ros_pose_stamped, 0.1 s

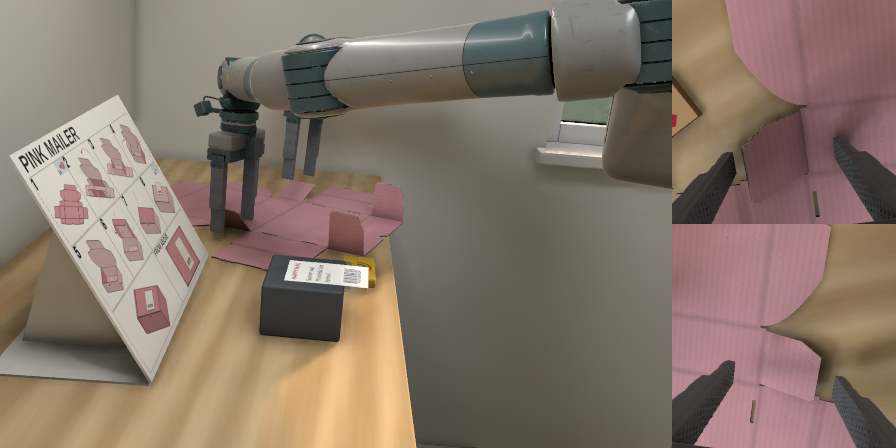R 769 -231 57, -1 14 -99, 5 -99 -14, 100. L 754 56 26, -1 5 -100, 5 -100 -5, 100. Base. Camera 37 1199 475, 38 -87 -31, -90 -43 8
right_pose: {position: {x: 0.7695, y: -0.2307, z: 0.0568}, orientation: {x: -0.997, y: -0.023, z: 0.002, w: 0.071}}
right_gripper: {position: 0.0999}
left_pose: {position: {x: 0.7537, y: 0.0563, z: 0.0262}, orientation: {x: -0.999, y: -0.024, z: 0.002, w: 0.026}}
left_gripper: {position: 0.0999}
base: {forward: 0.0000, left: 0.0000, turn_left: 0.000}

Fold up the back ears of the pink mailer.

right_pose: {position: {x: 0.7694, y: -0.2304, z: 0.0543}, orientation: {x: -0.997, y: -0.023, z: 0.002, w: 0.070}}
left_pose: {position: {x: 0.7537, y: 0.0565, z: 0.0150}, orientation: {x: -0.999, y: -0.023, z: 0.002, w: 0.028}}
base: {forward: 0.0002, left: 0.0000, turn_left: 0.000}
